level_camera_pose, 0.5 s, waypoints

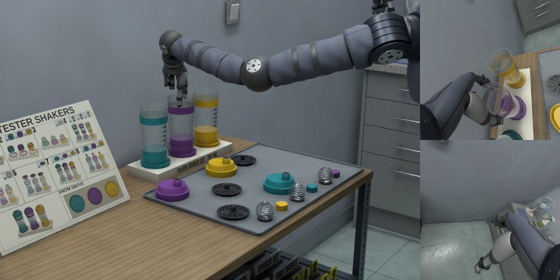R 570 289 2205, 0 100 0, -22 0 98, 96, tips 15 -12 123, 21 106 124, 4 106 125, -13 107 122, -28 104 102. L -92 529 2011, -1 100 0, -5 0 -100, 79, tips 16 -1 125, 24 -95 126, 6 -94 125, -11 -43 56, -22 -42 51. Base. Camera 738, 0 31 95, 100 0 0
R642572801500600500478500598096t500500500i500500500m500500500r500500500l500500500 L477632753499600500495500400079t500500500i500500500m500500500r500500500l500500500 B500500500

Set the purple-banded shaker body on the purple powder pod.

R642572802500600500478500598096 L477632753499600500484500401088t499506500i500496500m500494500r500501500l501501501
